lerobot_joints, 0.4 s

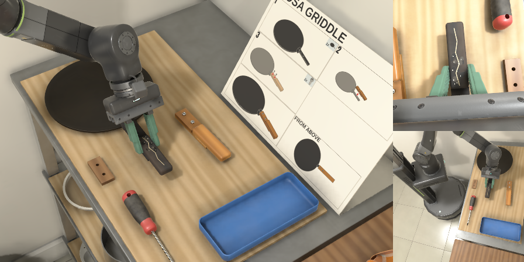R joints 25 42 91 -36 54 115, 452 -355 52, -21 -42 -88, -89 45 0, 30. Torso joints 418. Camera -215 -880 996, 58 35 -73, 52 -86 0
{"j1.pos": 24.7, "j2.pos": 41.9, "j3.pos": 90.5, "j4.pos": -35.6, "j5.pos": 54.5, "j6.pos": 115.2, "grip.pos": 27, "t1.pos": 417.6}

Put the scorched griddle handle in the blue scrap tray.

{"j1.pos": 24.8, "j2.pos": 41.3, "j3.pos": 90.3, "j4.pos": -35.2, "j5.pos": 55.2, "j6.pos": 114.5, "grip.pos": 0, "t1.pos": 417.6}
